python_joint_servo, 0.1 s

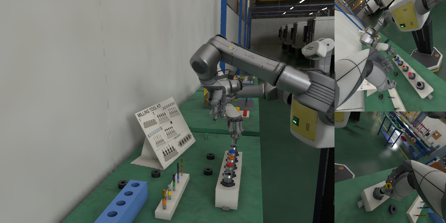R joints 73 43 -51 126 99 -71 -9, 465 25 171, 0 0 -100, -25 97 0, 12, tips 16 36 134, 26 66 135, 6 63 134, -11 47 60. L joints 97 65 -65 76 142 -104 -72, 609 262 341, 0 0 -100, 51 86 0, 32, tips 15 -27 134, 26 -75 136, 7 -75 135, -11 -43 71. Torso joints 681. Base. Camera 884 1272 627, -9 -96 -25, -100 10 -2
right.servo_j([1.266, 0.759, -0.886, 2.202, 1.728, -1.231, -0.162])
right.gripper.move(0.012)
right.move_thumb(0.016, 0.036, 0.134)
right.move_index(0.026, 0.066, 0.135)
right.move_middle(0.006, 0.063, 0.134)
right.move_ring(-0.011, 0.047, 0.060)
left.servo_j([1.699, 1.132, -1.129, 1.335, 2.471, -1.808, -1.265])
left.gripper.move(0.032)
left.move_thumb(0.015, -0.027, 0.134)
left.move_index(0.026, -0.075, 0.136)
left.move_middle(0.007, -0.075, 0.135)
left.move_ring(-0.011, -0.043, 0.071)
torso.move(0.681)
base.move(0.000, 0.000, 0.000)

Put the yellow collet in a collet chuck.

right.servo_j([1.244, 0.764, -0.876, 2.193, 1.742, -1.217, -0.186])
right.gripper.move(0.000)
right.move_thumb(0.013, 0.050, 0.129)
right.move_index(0.024, 0.057, 0.132)
right.move_middle(0.006, 0.058, 0.132)
right.move_ring(-0.011, 0.046, 0.060)
left.move_thumb(0.014, -0.027, 0.134)
left.move_index(0.026, -0.076, 0.136)
left.move_middle(0.007, -0.074, 0.135)
left.move_ring(-0.011, -0.043, 0.070)
